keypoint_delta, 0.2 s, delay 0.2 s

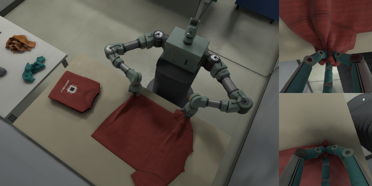R -2 1458 725, 0 100 1, 100 0 -3, 3, tips 0 -9 143, 8 4 143, -9 6 143. L 393 1432 544, 1 100 1, -99 1 17, 13, tips 0 22 145, 8 7 147, -8 7 146. Base. Camera 1506, 2 90 44, 100 -2 0

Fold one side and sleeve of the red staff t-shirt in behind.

R503497506492500498507500498t500516491i478488483m523486482 L503497506482500502517500496t500481491i463510471m537510472 B420503501
